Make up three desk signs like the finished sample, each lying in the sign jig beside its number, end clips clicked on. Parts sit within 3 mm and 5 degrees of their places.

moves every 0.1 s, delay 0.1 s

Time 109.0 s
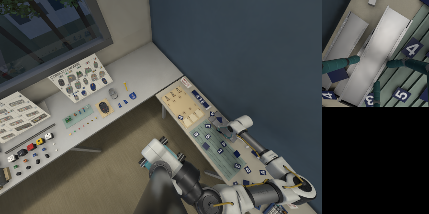C569 R628773303501600500424501435060t500457699i525518692m472520699e638659219

R440499561500503500500e484509564
R440499562m502488498e479510566
R440500563501503500500e475510565
R440501562
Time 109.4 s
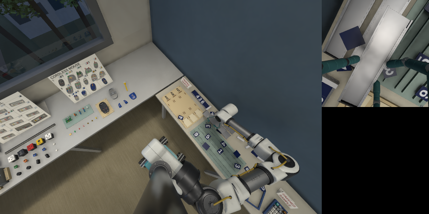C569 R609773323501600500422501438060t500456699i525518692m472520699e633662240

R440502562501503500500
R440503562
R440504562501502500500e455514562
R440506562501502500500
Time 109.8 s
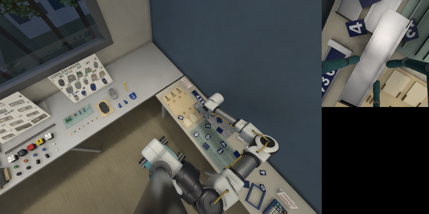C569 R591775343501600500420501440060t500456699i525518692m472520698e623666261

R440507562
R440509561501502500500
R445510556
R454511546e442516539
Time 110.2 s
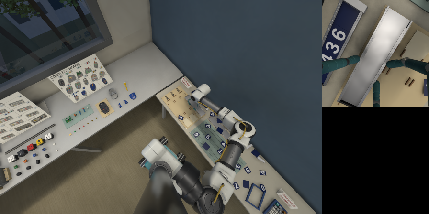C569 R572778362501600500419501442060t500456699i525518692m472519698e605671280

R468508532501501499500
R482505517
hold
hold
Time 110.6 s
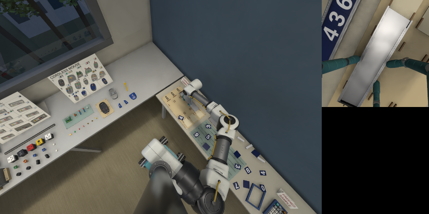C569 R563781372501600500418501442060t500456699i525518692m472519698e590676289

hold
hold
R499500501498499498500
R499501501497499496500
